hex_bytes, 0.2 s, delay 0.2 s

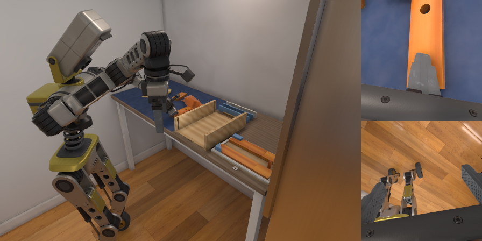R -68 321 575, 0 100 0, -1 0 -100, 110. L -58 712 1354, 31 68 66, 45 51 -74, 0. Base. Camera 748, -2 50 87, 100 4 0

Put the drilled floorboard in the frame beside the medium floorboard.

80080080080080080000070981373C800800800FFF800800800
